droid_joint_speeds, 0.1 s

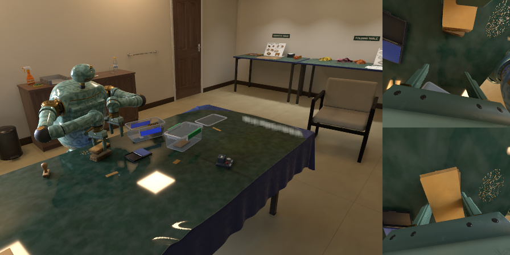R joints 95 44 -75 118 -140 124 109, 491 -179 60, 0 -1 -100, -99 -16 0, 64. L joints 104 8 -78 98 131 -126 44, 482 -26 102, 0 -1 -100, -100 -1 0, 82. Torso joints 149. Base. Camera 1783 -1126 800, -50 78 -38, 84 54 -1

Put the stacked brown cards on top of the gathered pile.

[-0.21, -0.03, -0.01, 0.00, -0.16, -0.09, 0.36, 0.49, 0.00, 0.01, 0.00, 0.00, 0.00, 0.00, 0.00, 0.26, 0.000, 0.000, 0.000, 0.00]
